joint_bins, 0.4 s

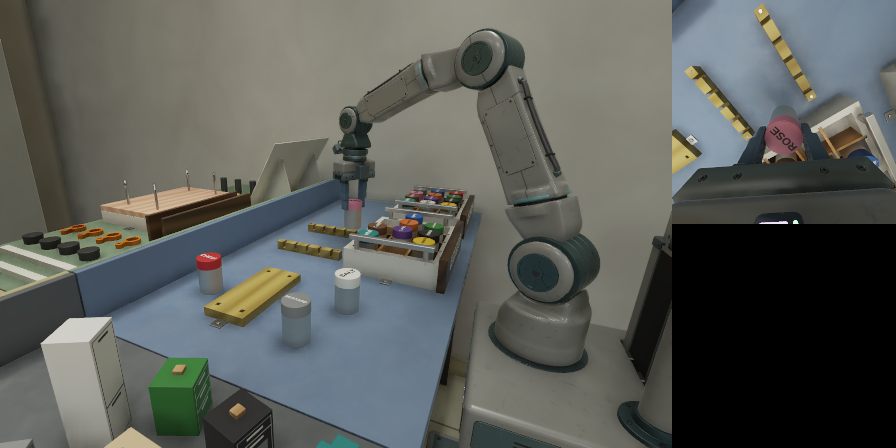R joints 29 21 6 94 -2 66 7, 519 -212 125, 0 0 -100, -50 -87 0, 47. Torso joints 367. Base. Camera 181 673 363, 38 -87 -30, -91 -41 2

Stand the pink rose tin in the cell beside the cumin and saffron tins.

120 123 117 124 132 137 181 87 128 128 128 128
